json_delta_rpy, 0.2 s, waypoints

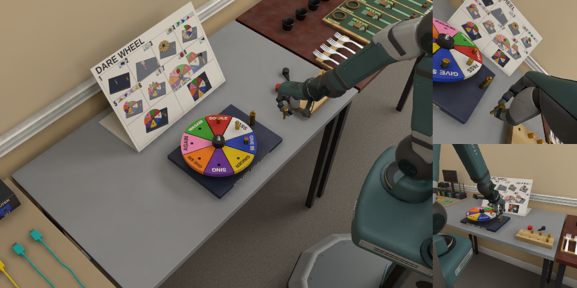R 449 -125 115, 8 -4 -100, 94 -33 9, 2, tips 15 34 124, 18 57 126, 7 45 63. Base. Camera 158 861 1224, 29 -55 -78, -88 -47 -1

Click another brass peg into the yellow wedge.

{"arm": {"position": {"x": 18.8, "y": 61.6, "z": 7.1}, "rotation": {"roll": 0.7, "pitch": -0.3, "yaw": 8.4}, "grip": 0.00, "thumb": {"thumb_x": 1.9, "thumb_y": 14.6, "thumb_z": -4.9}, "index": {"index_x": 1.3, "index_y": -14.1, "index_z": -5.4}, "middle": {"middle_x": 0.0, "middle_y": -0.5, "middle_z": 0.7}}}
